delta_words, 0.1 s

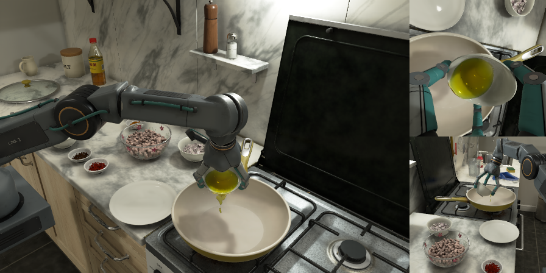R 46 548 750, 3 91 42, 89 -21 40, 101, tips 0 -59 147, 50 29 147, -51 29 147. Camera 702, 0 50 87, 100 0 0

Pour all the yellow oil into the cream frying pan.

R right 2 up 1 near 5 tipaway 9 cw 3 tipright 1 close 15t500511500i485490499m514491500
